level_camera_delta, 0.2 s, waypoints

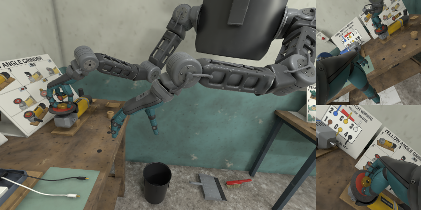R -369 296 547, -4 100 -1, -100 -4 -5, 34, tips 15 19 125, 24 67 126, 6 69 125, -10 40 66. L -37 263 364, 0 100 0, 100 0 4, 96, tips 15 12 123, 21 -106 124, 4 -106 125, -13 -107 122. Base. Camera 427, 4 43 90, 99 -10 0

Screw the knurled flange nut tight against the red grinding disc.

R500505501501507501485t500506499i500497500m500498500r500500500 L500500500 B500500500
